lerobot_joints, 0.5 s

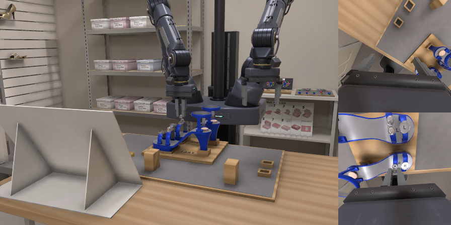R joints -28 36 -1 111 -24 45 46, 390 -45 924, 0 0 -100, 0 -100 0, 13. L joints -14 15 -20 110 -18 55 35, 401 270 994, 0 0 -100, 50 -87 0, 110. Torso joints 530. Base. Camera 1524 409 1199, -89 -40 -22, -40 91 -2
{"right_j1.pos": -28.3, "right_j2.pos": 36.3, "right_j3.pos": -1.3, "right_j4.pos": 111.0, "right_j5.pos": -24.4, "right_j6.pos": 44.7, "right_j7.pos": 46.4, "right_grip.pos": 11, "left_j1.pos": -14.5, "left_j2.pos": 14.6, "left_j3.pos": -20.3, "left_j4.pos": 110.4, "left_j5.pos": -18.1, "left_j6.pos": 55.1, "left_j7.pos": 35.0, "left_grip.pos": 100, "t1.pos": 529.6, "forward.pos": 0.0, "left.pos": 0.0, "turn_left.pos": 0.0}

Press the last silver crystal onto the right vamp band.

{"right_j1.pos": -27.8, "right_j2.pos": 38.0, "right_j3.pos": -1.9, "right_j4.pos": 111.4, "right_j5.pos": -25.2, "right_j6.pos": 42.3, "right_j7.pos": 46.6, "right_grip.pos": 6, "left_j1.pos": -14.5, "left_j2.pos": 14.6, "left_j3.pos": -20.3, "left_j4.pos": 110.4, "left_j5.pos": -18.1, "left_j6.pos": 55.1, "left_j7.pos": 35.0, "left_grip.pos": 100, "t1.pos": 529.6, "forward.pos": 0.1, "left.pos": -0.2, "turn_left.pos": 0.0}
